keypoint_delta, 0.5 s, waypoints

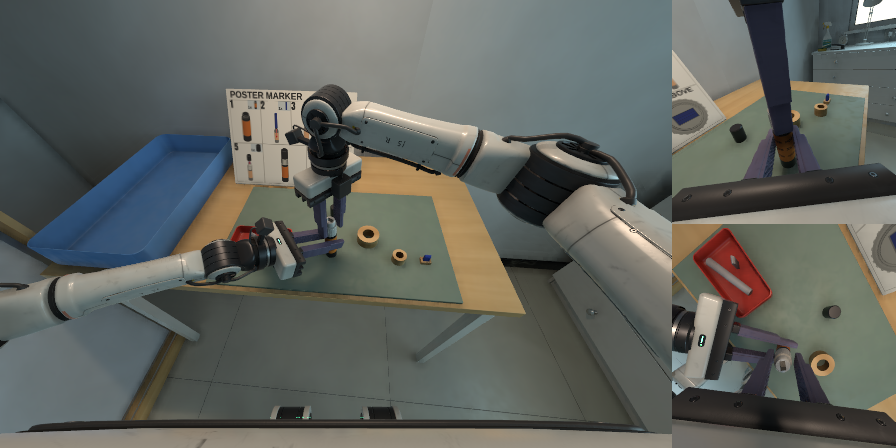R -13 399 343, 0 100 0, 75 0 66, 37. L -4 450 346, 80 37 47, 51 0 -86, 28. Base. Head 0 49. Camera 1278, 0 75 66, 100 0 0

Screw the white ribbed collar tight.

R501500500525501525472501475 L500502500484503525513503476 B500500500
